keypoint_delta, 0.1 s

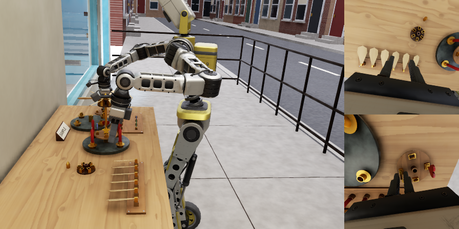R -360 564 1705, 0 100 0, -33 0 94, 12. L -187 438 1006, -21 98 -2, -6 1 100, 40. Base. Camera 610, 2 33 95, 100 -5 0

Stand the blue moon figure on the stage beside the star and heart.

R501459498501500500497500499 L500500500 B500500500
